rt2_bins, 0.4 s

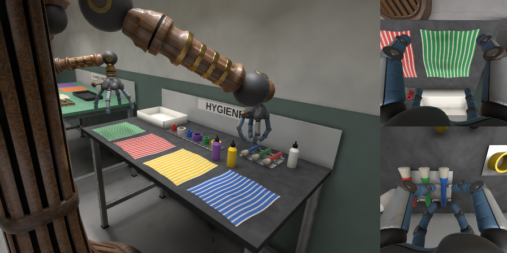R 781 -289 96, 0 0 -100, 72 69 0, 60, tips 0 -40 179, 40 0 179, 0 40 179, -40 0 179. L 420 451 169, 0 0 -100, -71 71 0, 195, tips 0 110 179, 110 0 179, 0 -110 179, -110 0 179. Base. Camera -211 -835 529, 67 67 -33, 71 -70 2

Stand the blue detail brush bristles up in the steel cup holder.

0 128 128 97 128 128 128 177 128 128 128 128 128 128 128 128 128 128 128 128 128 128 128 128 128 128 0 128 128 128 128 128 128 128 128 128 128 128 128 128 128 128
